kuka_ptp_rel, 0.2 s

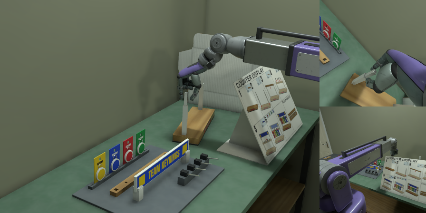R joints 6 91 128 13 -56 -22, 761 -19 180, 0 0 -100, 98 22 0, 8, tips 15 29 122, 15 67 123, 6 36 86, -9 31 78, -18 32 70. Torso joints 694. Base. Camera 79 1247 697, 50 -79 -36, -84 -54 2

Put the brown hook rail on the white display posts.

PTP_REL {A1 0.02, A2 1.58, A3 0.6, A4 -0.22, A5 -1.54, A6 0.41}
GRIP(8.3)
SET_middle({middle_x -0.4, middle_y 0.1, middle_z 1.6})
